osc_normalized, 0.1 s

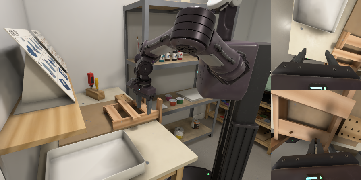R 496 -162 111, -1 -2 -100, 87 -49 0, 6. L 407 196 218, 0 -1 -100, 77 -64 0, 66. Base. Camera 294 861 574, 21 -91 -36, -97 -22 -1

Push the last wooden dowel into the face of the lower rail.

[0.000, 0.000, -0.030, -0.005, 0.003, 0.000, 1.00, 0.000, 0.000, 0.000, 0.000, 0.000, 0.000, -0.21, 0.000, 0.000, 0.000]
